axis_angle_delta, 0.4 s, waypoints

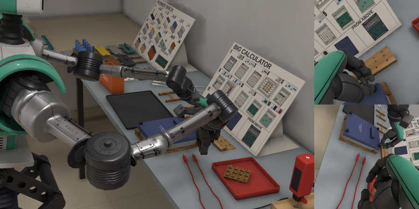R 510 -306 944, -1 0 -100, 33 94 0, 5, tips 17 33 106, 18 61 108, 7 44 74, -10 40 66, -22 39 59. L 652 -70 869, 0 0 -100, -100 0 0, 2, tips 15 -38 125, 23 -55 125, 6 -55 125, -10 -40 66, -22 -40 60. Base. Camera -77 -1232 1618, 39 81 -44, 91 -41 5

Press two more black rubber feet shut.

right position: 0.1 0.0 0.0; gripper: 0.5; thumb: 0.0 0.0 0.1; index: 0.0 -0.1 0.0; middle: 0.0 0.0 0.0; ring: 0.0 0.0 0.0; little: 0.1 0.0 -0.1
left position: -3.2 0.1 1.9; rotation: 0.62 0.72 0.32 0.1; gripper: 0.3; thumb: 0.1 0.1 -0.1; index: 0.0 0.0 0.0; middle: 0.0 0.0 0.0; ring: -0.1 0.0 0.0; little: 0.0 0.0 0.0
base: 0.0 0.0 0.0
